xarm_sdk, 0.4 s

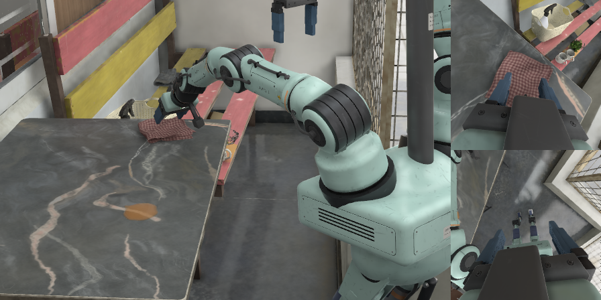R 363 -73 1102, 0 0 -100, 0 -100 0, 94. L 734 77 822, 74 -9 -66, -12 -99 0, 59. Camera -993 1151 1565, 74 -55 -39, -60 -80 -3
right.set_servo_cartesian([363.0, -73.4, 1101.7, -180.0, -0.2, 0.0])
right.set_gripper_position(850)
left.set_servo_cartesian([733.9, 76.8, 821.8, 179.9, -48.4, -7.1])
left.set_gripper_position(533)

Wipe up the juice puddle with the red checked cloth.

right.set_servo_cartesian([362.8, -73.4, 1101.9, -180.0, -0.2, 0.0])
left.set_servo_cartesian([735.1, 77.4, 820.5, 180.0, -49.1, -7.2])
